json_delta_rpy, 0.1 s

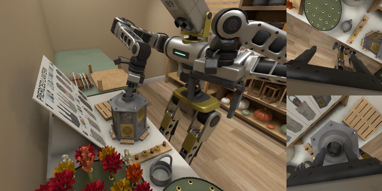R 410 13 207, 26 -15 -95, -48 -88 0, 57. L 306 352 311, 0 1 -100, 22 -98 -1, 110. Base. Camera 654 588 546, -43 -76 -48, -87 49 0

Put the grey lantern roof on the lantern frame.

{"right": {"position": {"x": 0.1, "y": 0.0, "z": 2.9}, "grip": 0.64}, "left": {"position": {"x": 2.0, "y": -6.0, "z": -4.0}, "rotation": {"roll": 0.0, "pitch": 0.0, "yaw": 6.0}, "grip": 0.85}}
